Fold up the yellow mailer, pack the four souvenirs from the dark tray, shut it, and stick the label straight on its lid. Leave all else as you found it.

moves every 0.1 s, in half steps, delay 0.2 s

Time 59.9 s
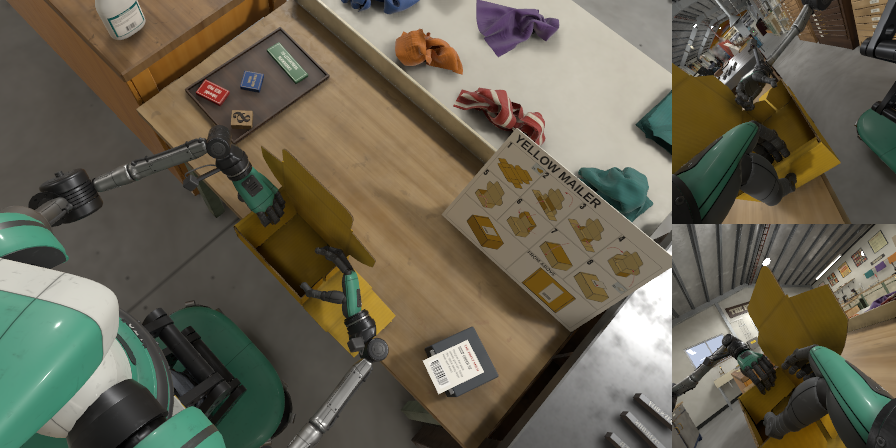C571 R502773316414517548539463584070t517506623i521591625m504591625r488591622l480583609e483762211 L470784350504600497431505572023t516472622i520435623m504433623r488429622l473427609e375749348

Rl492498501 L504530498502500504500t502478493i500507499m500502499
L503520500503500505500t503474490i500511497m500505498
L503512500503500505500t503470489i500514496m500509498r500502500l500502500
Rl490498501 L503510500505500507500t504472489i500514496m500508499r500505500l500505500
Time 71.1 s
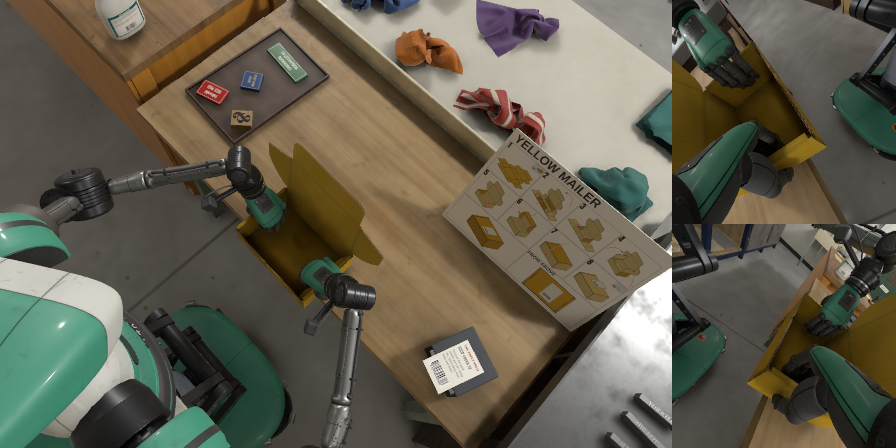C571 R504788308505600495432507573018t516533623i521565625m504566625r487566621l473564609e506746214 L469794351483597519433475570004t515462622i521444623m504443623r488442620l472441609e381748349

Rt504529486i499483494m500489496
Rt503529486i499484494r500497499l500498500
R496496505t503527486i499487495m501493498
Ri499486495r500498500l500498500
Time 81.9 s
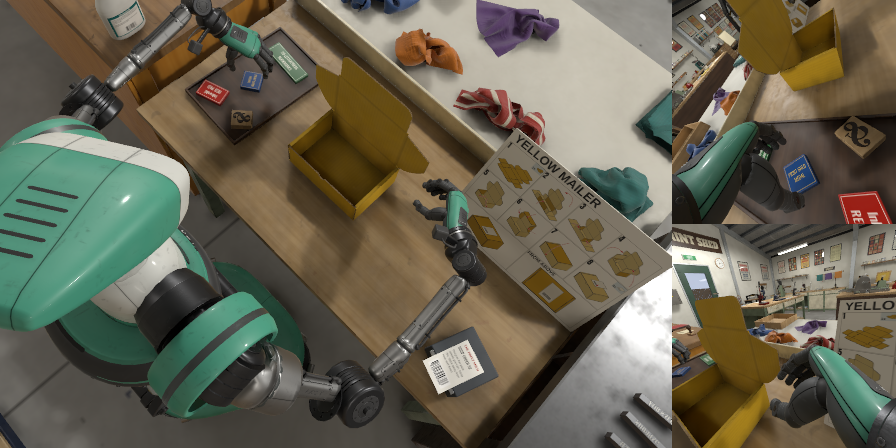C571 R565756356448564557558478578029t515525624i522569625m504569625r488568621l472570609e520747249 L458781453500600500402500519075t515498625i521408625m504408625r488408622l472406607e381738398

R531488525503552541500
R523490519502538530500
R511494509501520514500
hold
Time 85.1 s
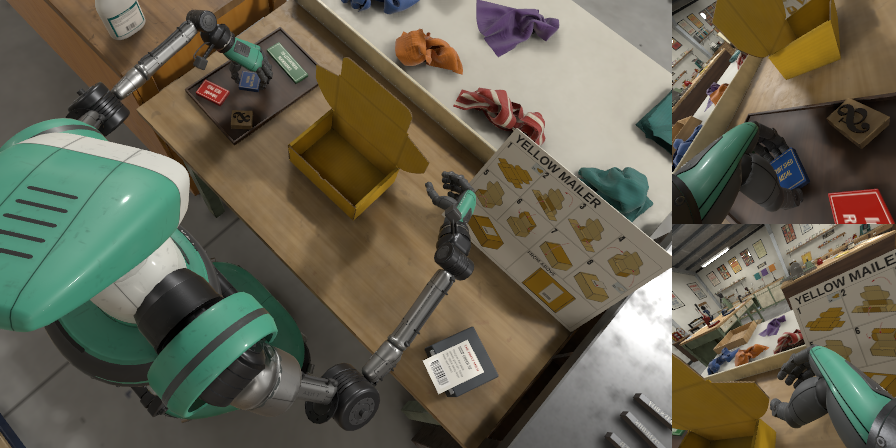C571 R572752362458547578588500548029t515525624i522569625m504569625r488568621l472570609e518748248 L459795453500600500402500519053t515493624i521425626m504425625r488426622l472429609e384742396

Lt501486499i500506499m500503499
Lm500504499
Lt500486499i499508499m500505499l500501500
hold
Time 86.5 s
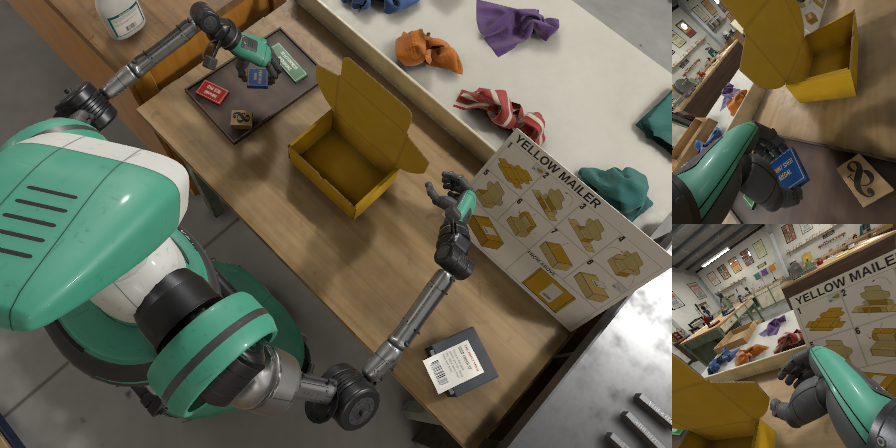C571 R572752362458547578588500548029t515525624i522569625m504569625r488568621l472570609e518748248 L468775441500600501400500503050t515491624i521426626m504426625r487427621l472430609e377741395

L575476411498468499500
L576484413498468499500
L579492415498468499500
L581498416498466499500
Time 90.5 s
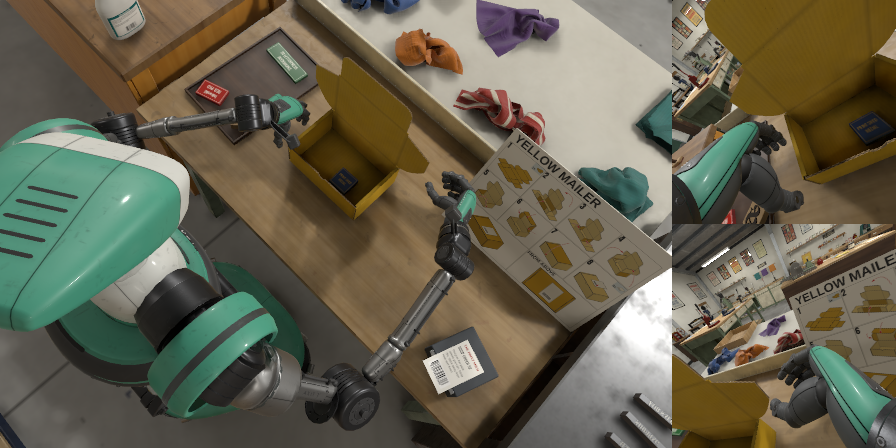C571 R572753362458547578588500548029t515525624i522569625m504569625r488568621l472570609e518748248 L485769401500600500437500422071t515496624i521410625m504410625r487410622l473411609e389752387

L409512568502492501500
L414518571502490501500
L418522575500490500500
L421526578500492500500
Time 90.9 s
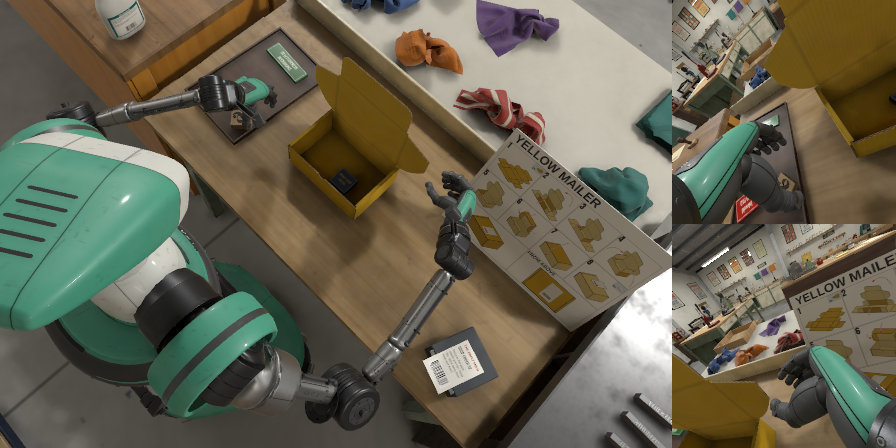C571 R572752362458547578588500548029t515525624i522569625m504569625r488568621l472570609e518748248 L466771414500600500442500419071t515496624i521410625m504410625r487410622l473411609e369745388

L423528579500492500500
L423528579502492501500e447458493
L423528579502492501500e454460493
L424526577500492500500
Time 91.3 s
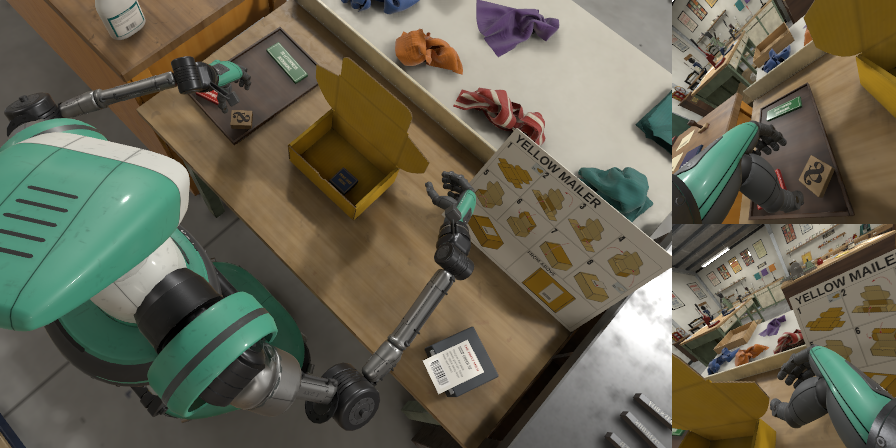C571 R572752362458547578588500548029t515525624i522569625m504569625r488568621l472570609e518748248 L449776430500600500447500415071t515496624i521410625m504410625r487410622l473411609e354737386

L446518557500494500500
L474508528
hold
hold
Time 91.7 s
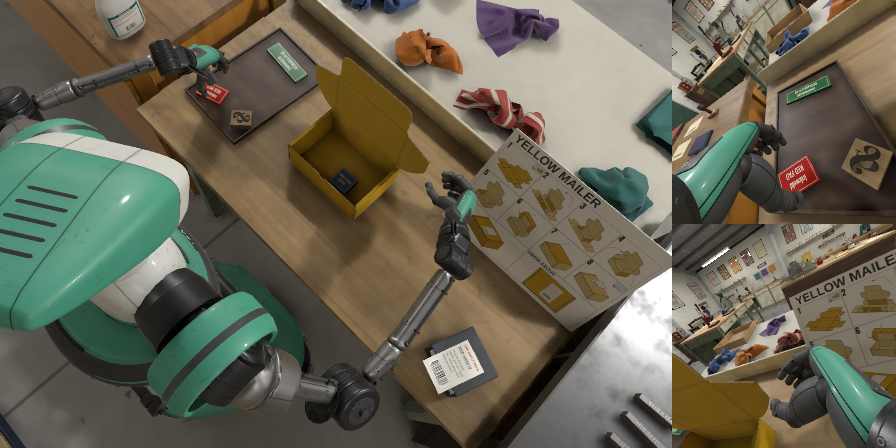C571 R572752362458547577588500548029t515525624i522569625m504569625r488568621l472570609e518748248 L434781445500600500452500413071t515496624i521410625m504410625r487410622l473411609e346731385

hold
hold
L498532499
L500562500
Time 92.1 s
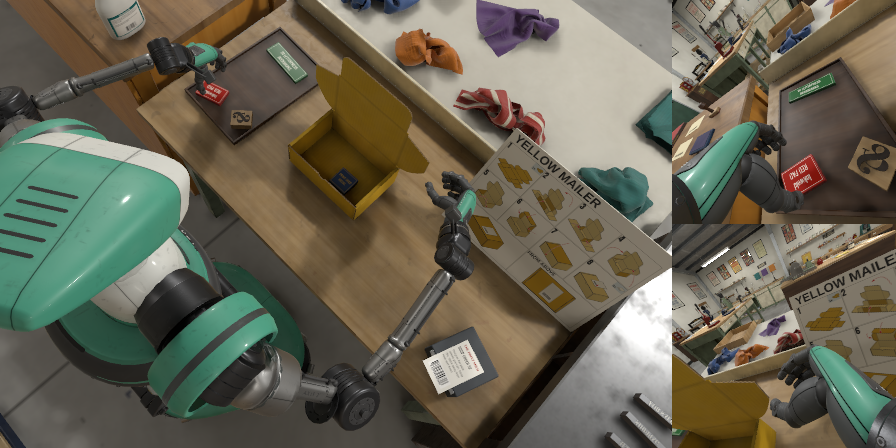C571 R572753362458547578588500548029t515525624i522569625m504569625r488568621l472570609e518748248 L434782445500600500452500412071t515496624i521410625m504410625r487410622l473411609e346731385

L500572500
L500556500t500496500i500504500m500503500r500503500l500501500
L498534499t500493500i500506500m500505500r500505500l500504500
Li500506500m500505500r500505500l500503500
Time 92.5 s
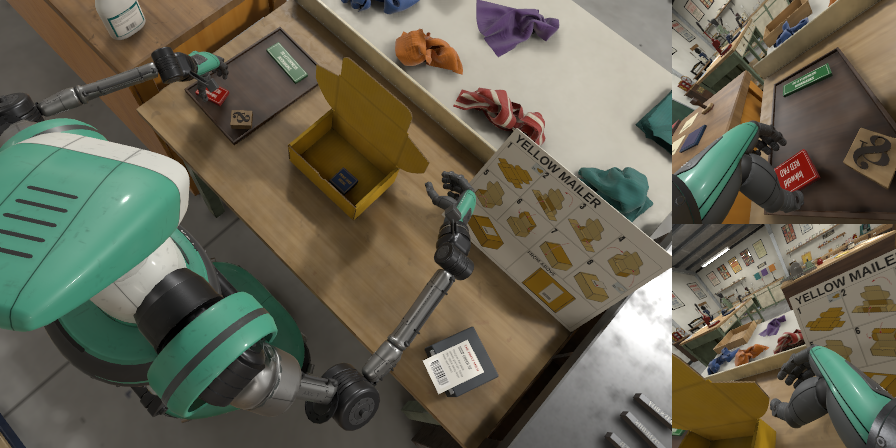C571 R572752362458547577588500548029t515525624i522569625m504569625r488568621l472570609e518748248 L434791445500600500452500412071t515496624i521410625m504410625r487410622l473411609e347735383

Lt500494500i500506500m500505500r500505500l499499499
Lt500494500i500505500m500505500r500505500l499497498
Li500505500m500505500r500505500
Lt500495500i500505500m500505500r500505500l499492498
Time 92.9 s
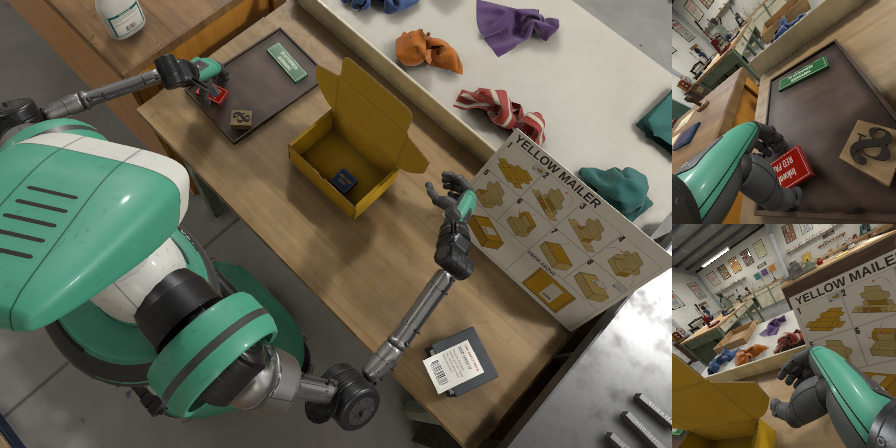C571 R572752362458547578588500548029t515525624i522569625m504569625r488568621l472570609e518748248 L434795445500600500452500412059t515490624i521417625m504416625r487415622l474418611e348736382

Li500505500m500505500r500505500
Lt500495500i500505500m500504500r500505500
Lt500501500i500499500m500504500r500505500
Lt500499500i500501500m500499500r500505500
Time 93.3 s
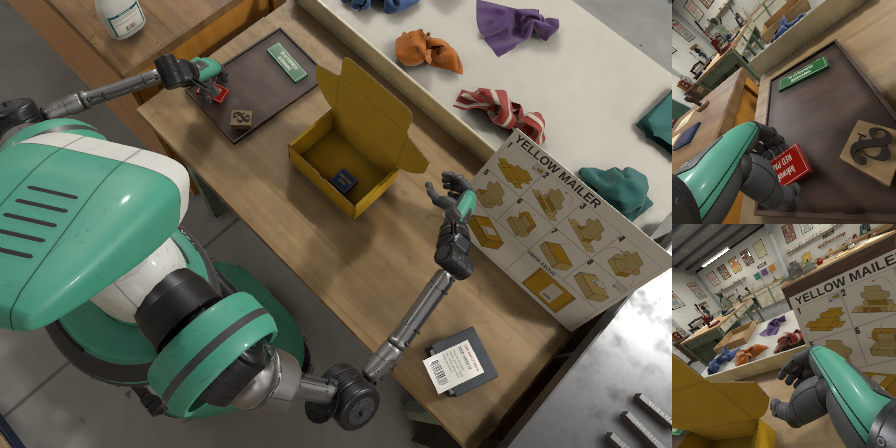C571 R572752362458547578588500548029t515525624i522569625m504569625r488568621l472570609e518748248 L434795445500600500452500412049t515486624i521422625m504422625r487422622l473412610e348736382

Lt501494500i500503500m501500500r500501500
Lt501488499i500505500m500501500r500501500
Lt501487499i500506500m500502500r500502499
Li500507499m500504500
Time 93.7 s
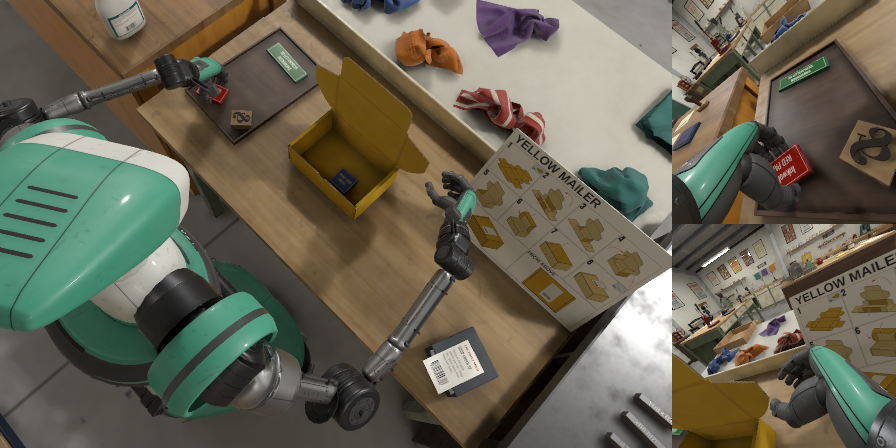C571 R572752362458547578588500548029t515525624i522569625m504569625r488568621l472570609e518748248 L434795445500600500452500412048t515487624i521423625m504423625r487426622l472410609e348736382

Li500508499
Lt500488499m500504499
Lm500503499
hold
L500496500
L501468498
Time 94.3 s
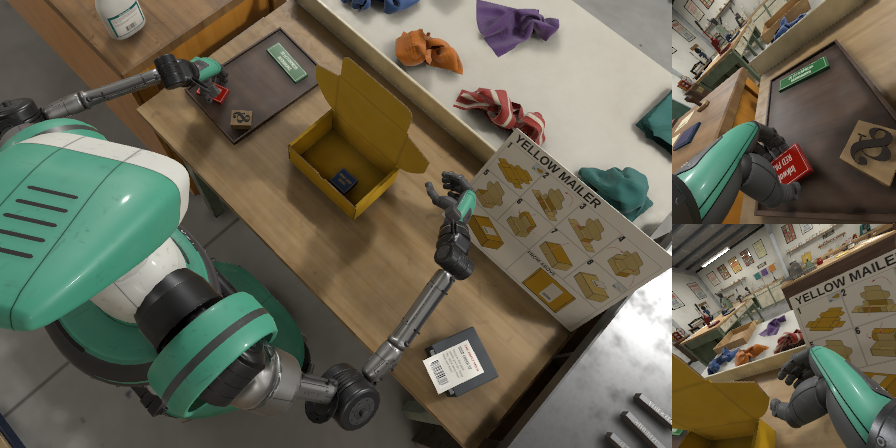C571 R572752362458547578588500548029t515525624i522569625m504569625r488568621l472570609e518748248 L434795445500600500452500412046t515485625i521424626m504424625r487425621l472410609e348736382

L504436495
L519422480500502500500
L539428462500504500500
L558442441500506500500
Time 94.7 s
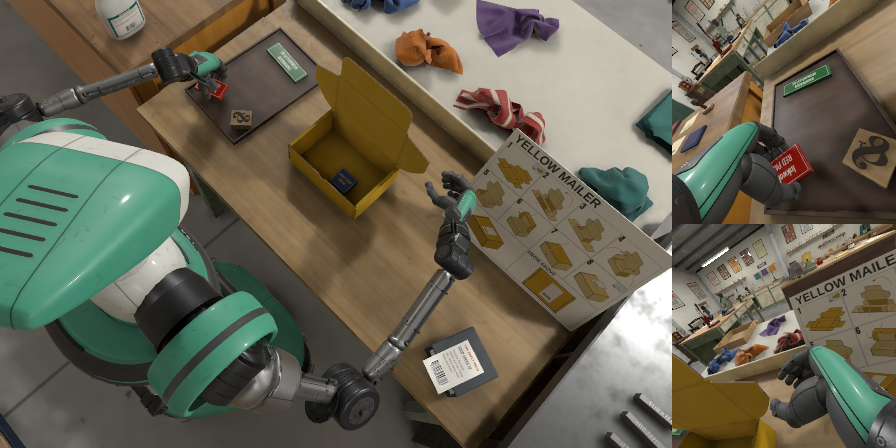C571 R572752362458547577588500548029t515525624i522569625m504569625r488568621l472570609e518748248 L434787445500600500452500412046t515485625i521424626m504424625r487426621l472410609e347734383

L571458429500510500500
L576468423500510500500
L576470423500510500500t499488498
L576470423498510499500
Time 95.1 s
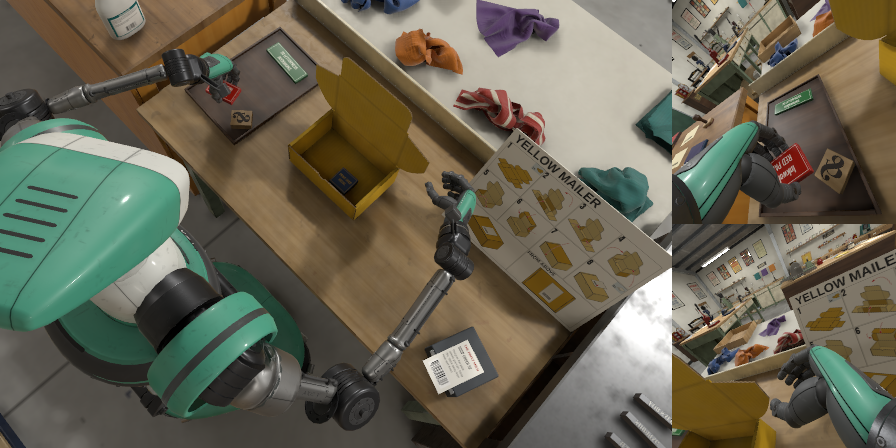C571 R572752362458547577588500548029t515525624i522569625m504569625r488568621l472570609e518748248 L447776432500600500447500415046t515485625i521424626m504424625r487426621l472410609e351735386

L577472424497510500500
L582476428497510500500
L588480433500510500500
L596488442500510500500
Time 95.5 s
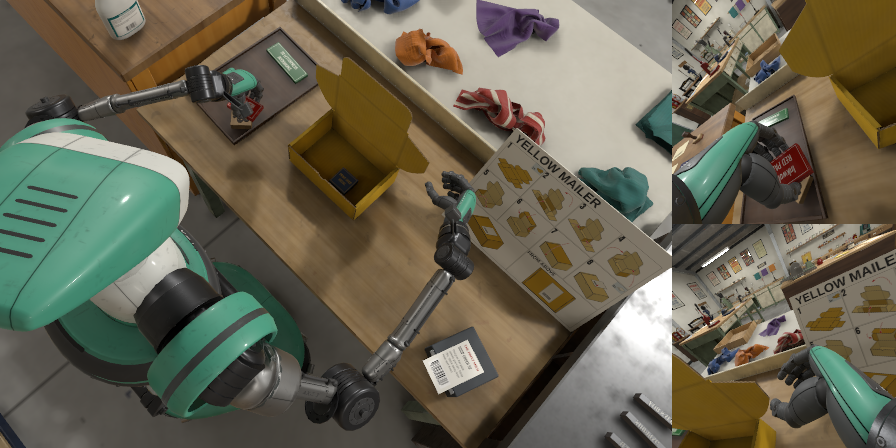C571 R572752362458547577588500548029t515525624i522569625m504569625r488568621l472570609e518748248 L463770417499600500442500419046t515485624i521424626m504424625r487425621l472410609e363742388

L601494448498510499500
L603498452498510499500
L603500455498510499500
L603500455498510499500
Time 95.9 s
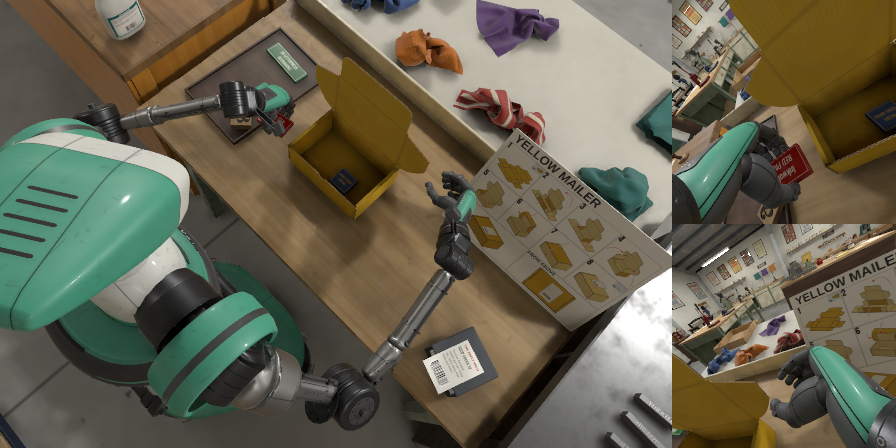C571 R572753362458547577588500548029t515525624i522569625m504569625r488568621l472570609e518748248 L483768405499600500436499423046t515485624i521424626m504424625r487425621l472410609e384749389

L601504456500510500500
L587524463501508498500
L570548472500506497500
L539576483
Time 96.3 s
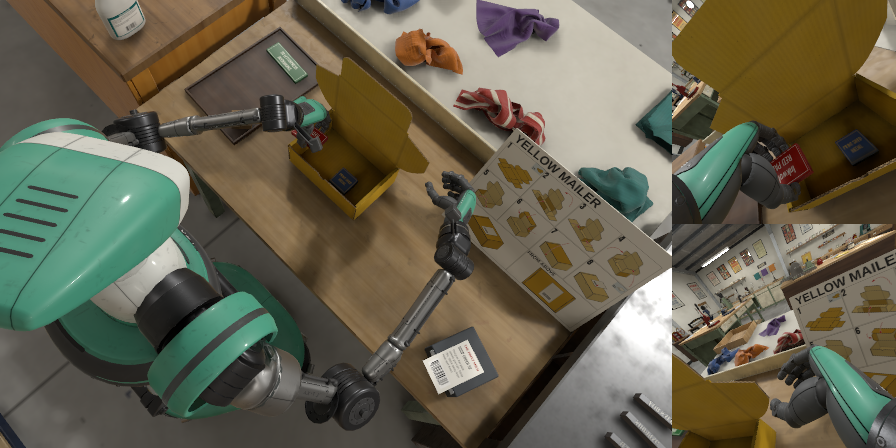C571 R572753362458547577588500548029t515525624i522569625m504569625r488568621l472570609e518748248 L504768396499600500430499428046t515485624i521424626m504424625r487425621l472410609e404750386

L514592496e490516484
L499594502e479516488
L495580503e482514488
L496562499e489512488
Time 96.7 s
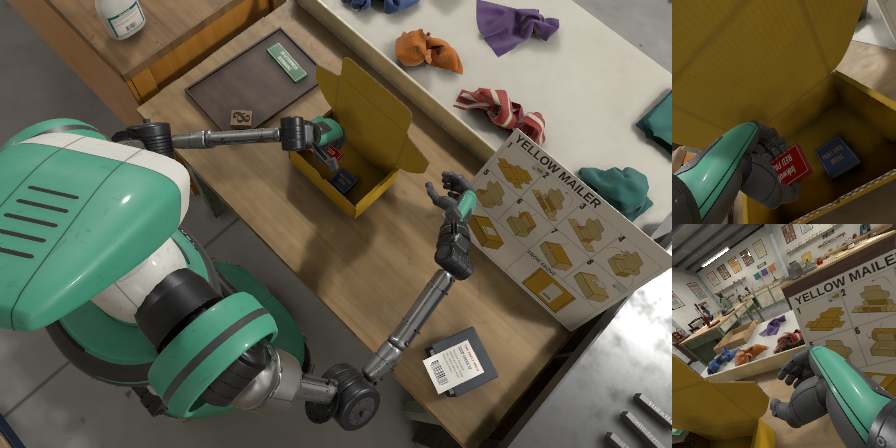C571 R572753362458547577588500548029t515525624i522569625m504569625r488568621l472570609e518748248 L511784393499600500429500430046t515485624i521424626m504424625r487425621l472410609e410752382

L497544500t500491499i499505499r500501500
L499526502t500497500i500502500m500501500
Lt500501500i500499500m500499500r500499500
L497510500500500503500t500501500i500498500m500498500r500498500l500499499
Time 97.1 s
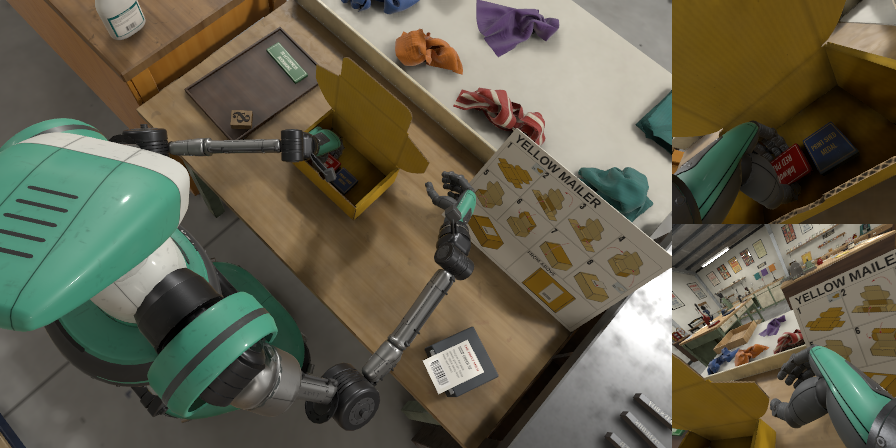C571 R572752362458547578588500548029t515525624i522569625m504569625r488568621l472570609e518748248 L511795393500600500429500430046t515486624i521425625m504425625r487425621l472410609e407755380

Lt500502500i500497500m500497500r500497500l500498499
Lt500502500i500496500m500497500r500497500l500496499
Lt500506500i500491500m500493500r500493500l499493497
Li500490500m500492500r500493500l500495498
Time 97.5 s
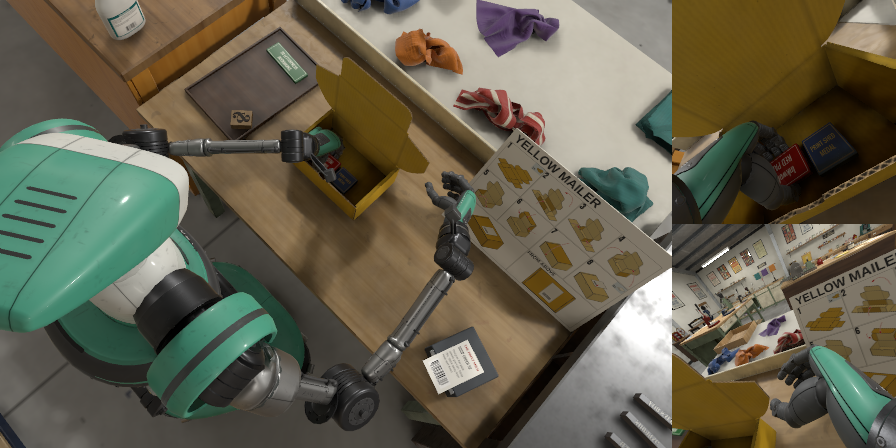C571 R572752362458547578588500548029t515525624i522569625m504569625r488568621l472570609e518748248 L511795393500600500429500430048t515487624i521424625m504423625r487423621l473411609e407755380

L499480502t500506500i500490500m500492500l500499500
L499440502t500506500l500503501
L502402501t500501500i500499500m500499500
L497394500t500501500i500499500m500499500r500497500l500499500
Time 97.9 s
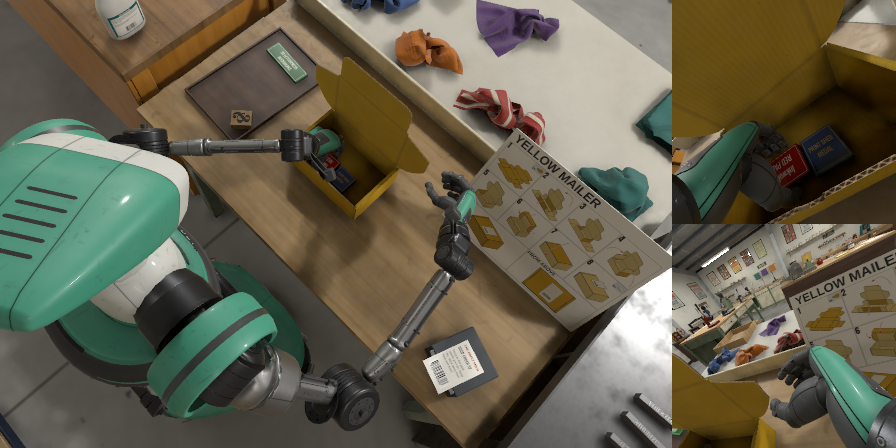C571 R572753362458547578588500548029t515525624i522569625m504569625r488568621l472570609e518748248 L511792393499600500429500430063t515492624i521414625m504414625r487416621l472405607e408755380

L483406515r500496500l500497499
L461428538500502500500l500498499e477478535
L440456562l500501500
L425482576500504500500l500502501
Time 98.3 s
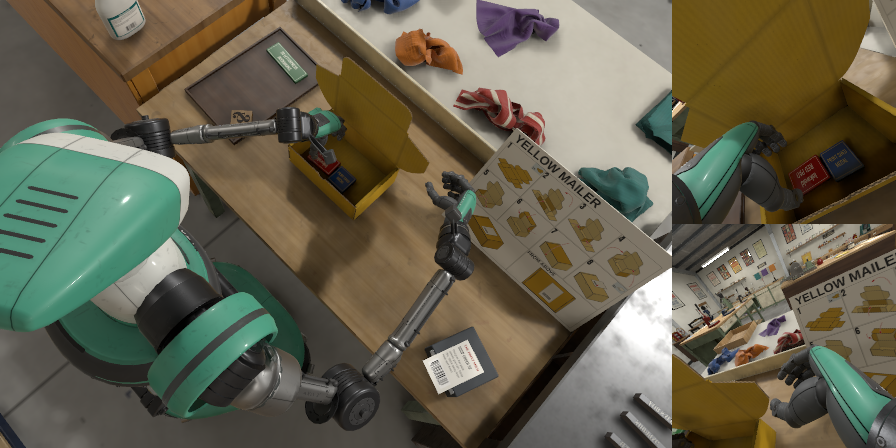C571 R572752362458547578588500548029t515525624i522569625m504569625r488568621l472570609e518748248 L509773395500600500429500430066t515494624i521412625m504413625r487413621l473408608e410751383

L417496582500504500500
L416498584500504500500
L419498584500504500500
L423500585500504500500
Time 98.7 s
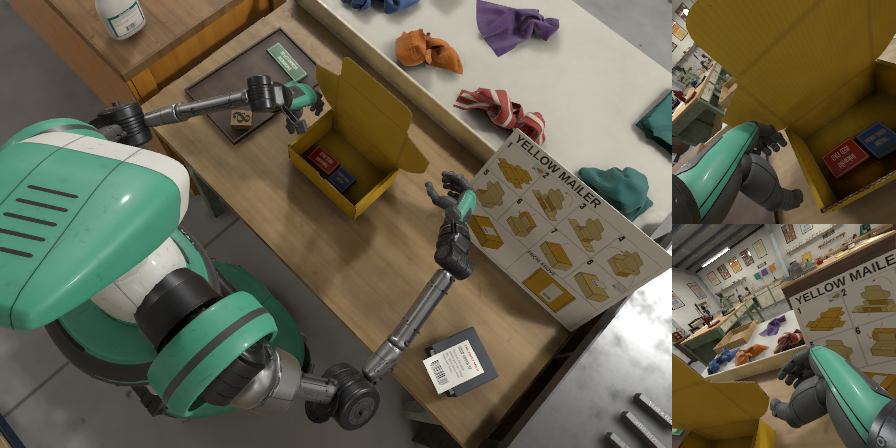C571 R572752362458547577588500548029t515525624i522569625m504569625r488568621l472570609e518748248 L494769411500600500427500431066t515494624i521412625m504413625r487412621l473410609e396748390

L436506592500504500500
L452512600500504500500
L478520606500504500500
L501528609500504500500
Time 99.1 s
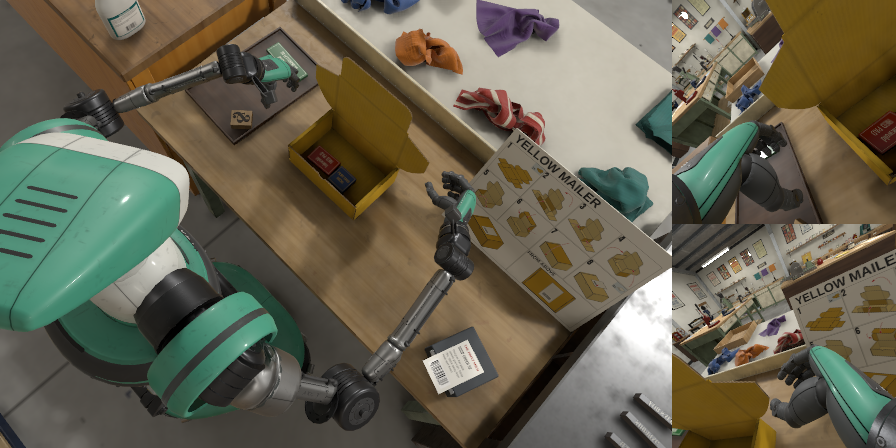C571 R572752362458547578588500548029t515525624i522569625m504569625r488568621l472570609e518748248 L479770429500600500425500434066t515494624i521412625m504413625r487412621l473410609e381744394

L517532609500504500500
L523534609
L524534607503504500500
L525534605
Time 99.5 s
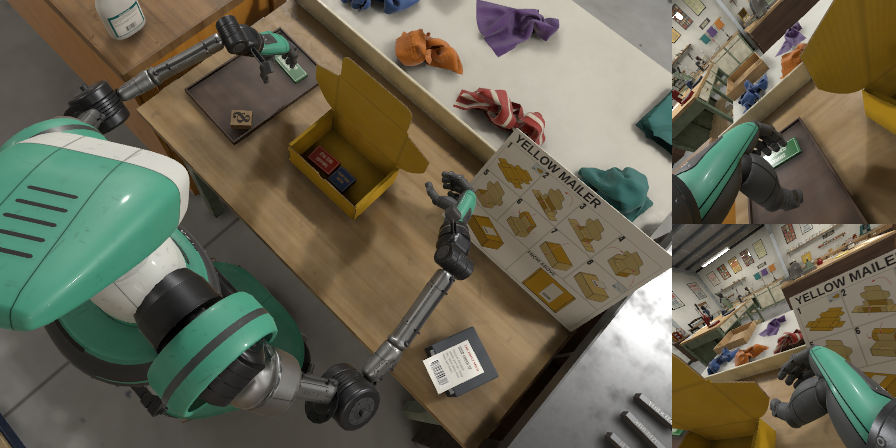C571 R572752362458547578588500548029t515525624i522569625m504569625r488568621l472570609e518748248 L479776451499600499423499436066t515494624i521412625m504413625r487412621l473410609e384741397

L518524576501502498500
L511512534
L503502505
L501498498
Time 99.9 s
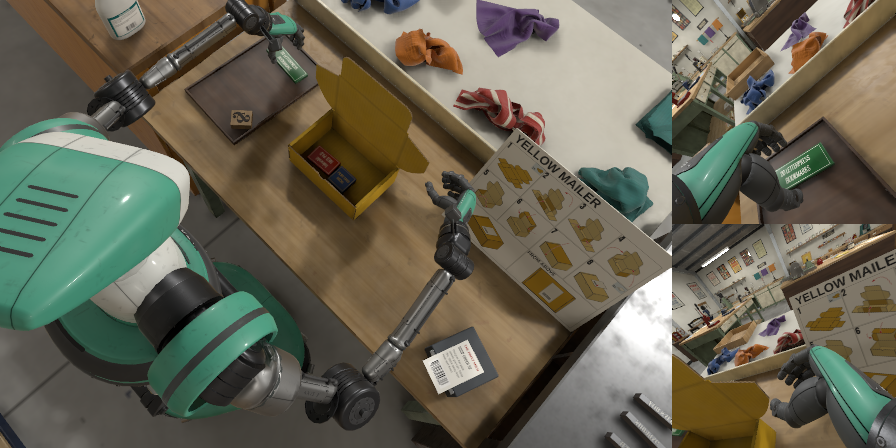C571 R572753362458547577588500548029t515525624i522569625m504569625r488568621l472570609e518748248 L483782469500600499422499437066t515494624i521412625m504413625r487412621l473410609e399736400

hold
L502524501
L503554503
L503570503
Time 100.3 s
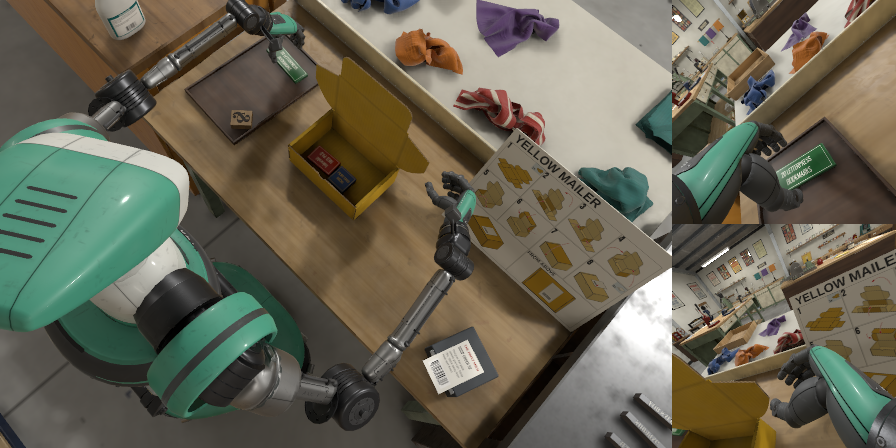C571 R572752362458547578588500548029t515525624i522569625m504569625r488568621l472570609e518748248 L483782470500600500422500437066t515494624i521412625m504413625r487412621l473410609e400736400

L503562500t500499500i500502500m500501500r500502500
L501540498t500495500i500506500m500505500r500505500l500504500
Li500506500r500505500
Lt500495500i500506500m500505500r500505500l500504500
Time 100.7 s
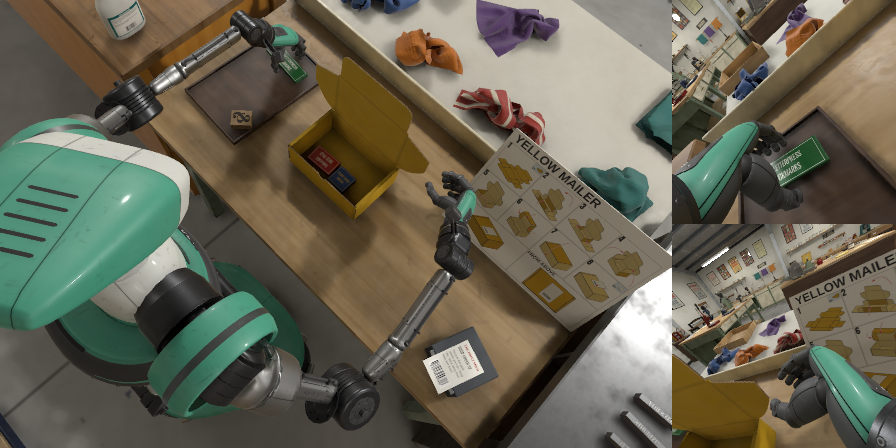C571 R572753362458547577588500548029t515525624i522569625m504569625r488568621l472570609e518748248 L484794470500600500422500438065t515493624i521413625m504413625r487413621l473410609e403738398

Lt501495500i500506500m500504500r500505500l500504500
Lt501495500m500504500r500505500l500505500
Lt501495500i500505500m500504500r500505500l500505500
Lt500494500i500505500m500504500r500505500l500504500
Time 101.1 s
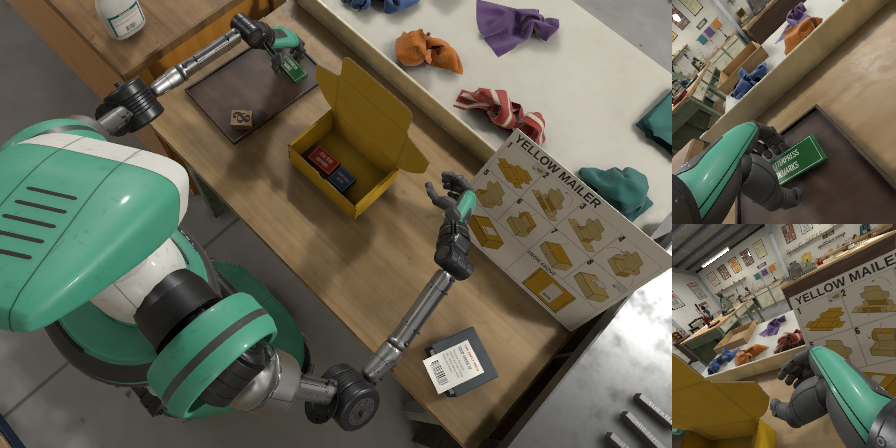C571 R572752362458547578588500548029t515525624i522569625m504569625r488568621l472570609e518748248 L484795470500600500422500438056t515491624i521421625m504419625r487420621l473417609e404738398

Li500505500m500504500r500505500l500505500
Lt500494500i500505500m500504500r500505500l500505500
Li500504500m500504500r500505500l500504500
L499506502t500494500i500505500m500504500r500505500l500505500
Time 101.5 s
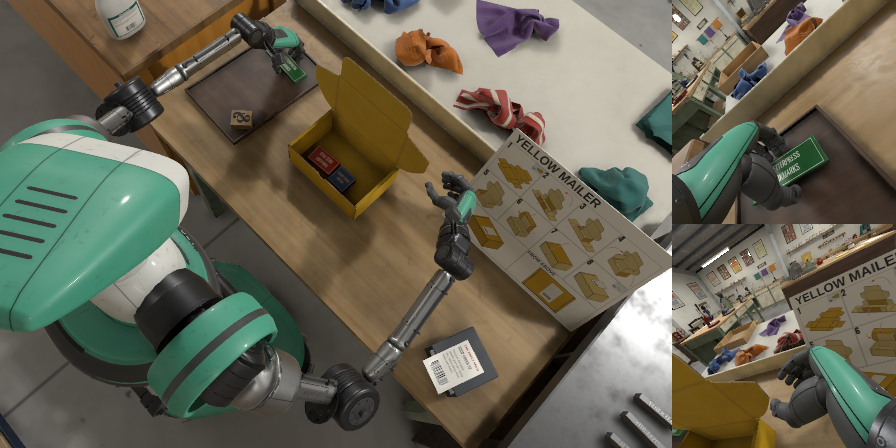C571 R572752362458547578588500548029t515525624i522569625m504569625r488568621l472570609e518748248 L484795470500600500422500438048t515488624i521425625m504424625r487426621l473423609e404738398

Lm500504500r500505500l500505500
Lt500499500i500505500m500504501r501500500l500505500
Li500505500m500504501l500505500
Lt500496500i500501500m500499500r500501500l500502500
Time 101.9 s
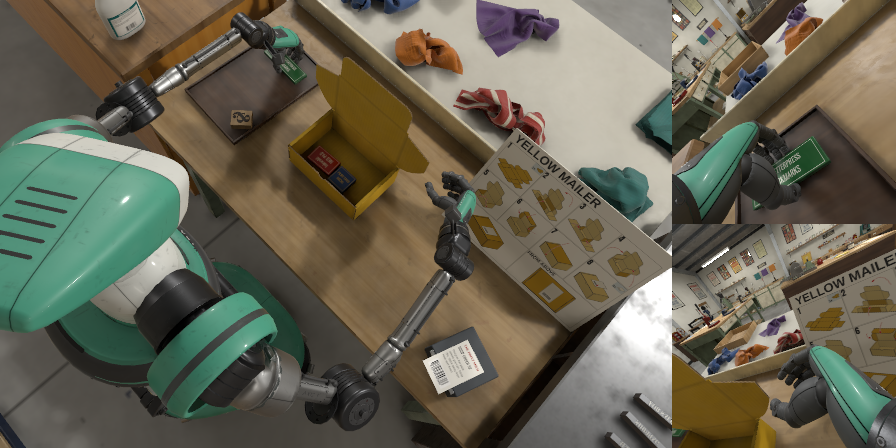C571 R572752362458547578588500548029t515525624i522569625m504569625r488568621l472570609e518748248 L484794470500600500422500438043t515487624i521429625m504429625r487431622l473429609e404738398

Lt500490499i500502499m500499499r500501500
Lt501486499i500503499m500500499
Lt501485498i500505498m500502499r500502500
Li500507499m500504500l500501500
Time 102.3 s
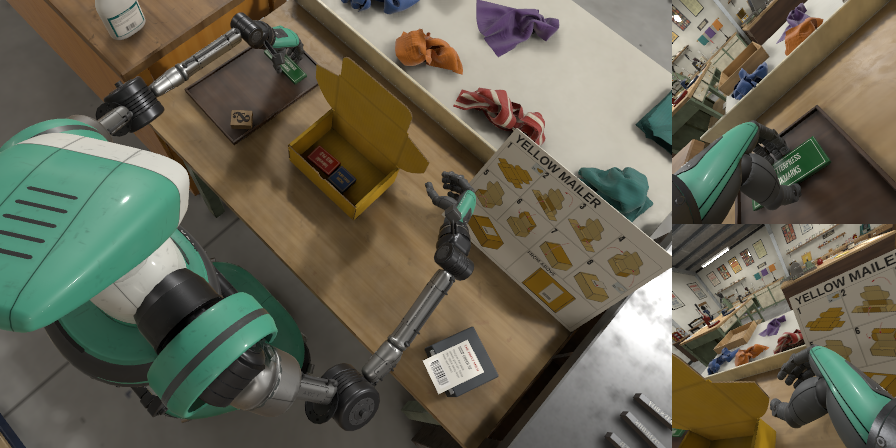C571 R572752362458547578588500548029t515525624i522569625m504569625r488568621l472570609e518748248 L484795470500600500422500438042t515486624i521429625m504429625r488430622l473432609e404738398

Lr500503499
Lm500504499
L498506499m500503499
hold
L498504499
L498482499
L498448499
L497422482
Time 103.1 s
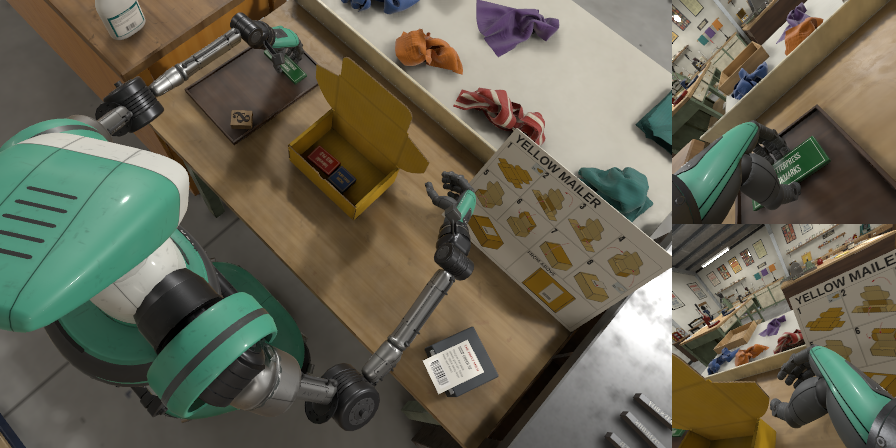C571 R572752362458547578588500548029t515525624i522569625m504569625r488568621l472570609e518748248 L484795470500600500422500438040t515485624i521430625m504430625r487431621l473433609e404738398

L490418456e445500507
L481434425500498500500e430508500
L478450407500496500500
L477460396t499487498r500501500
